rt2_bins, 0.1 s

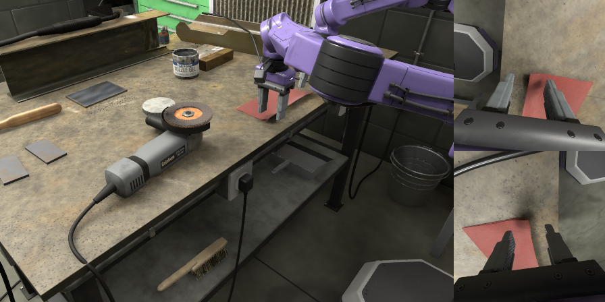R 543 24 896, 0 26 -97, -100 1 0, 50. L 542 228 893, -1 0 -100, 100 0 -1, 50. Camera 79 936 1350, 54 -61 -58, -75 -67 1

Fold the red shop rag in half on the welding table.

0 126 129 130 122 128 128 119 126 128 130 128 128 128 120
